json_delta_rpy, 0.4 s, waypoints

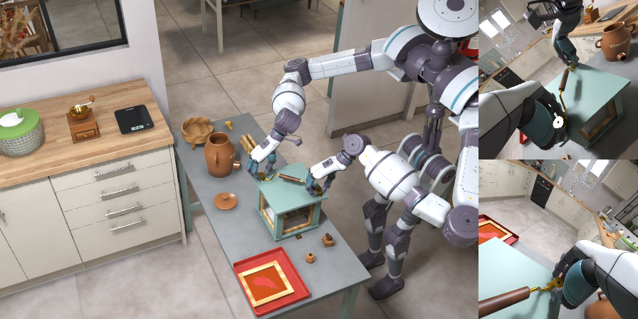R 736 -80 227, 0 0 -100, 100 2 0, 22, tips 20 37 153, 33 80 155, 8 79 154. L 561 92 226, 0 1 -100, -99 17 0, 20, tips 22 -39 152, 34 -80 154, 9 -78 153. Base. Camera 1320 1166 1514, -27 -70 -66, -93 37 -1

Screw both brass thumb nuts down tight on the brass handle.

{"right": {"position": {"x": -0.9, "y": 0.7, "z": -1.0}, "rotation": {"roll": 0.0, "pitch": 0.1, "yaw": 34.1}, "grip": 0.29, "thumb": {"thumb_x": 1.0, "thumb_y": -7.5, "thumb_z": -0.2}, "index": {"index_x": -0.1, "index_y": 4.8, "index_z": -0.1}, "middle": {"middle_x": 1.0, "middle_y": 8.7, "middle_z": 0.2}}, "left": {"position": {"x": 0.3, "y": 0.6, "z": 0.5}, "rotation": {"roll": -0.2, "pitch": 0.2, "yaw": -34.0}, "grip": 0.03, "thumb": {"thumb_x": 1.2, "thumb_y": -9.7, "thumb_z": -3.1}, "index": {"index_x": -1.0, "index_y": 7.5, "index_z": -1.8}, "middle": {"middle_x": -0.1, "middle_y": 4.7, "middle_z": -1.1}}, "base": {"forward": 0.1, "left": -0.1, "turn_left": 0.0}}
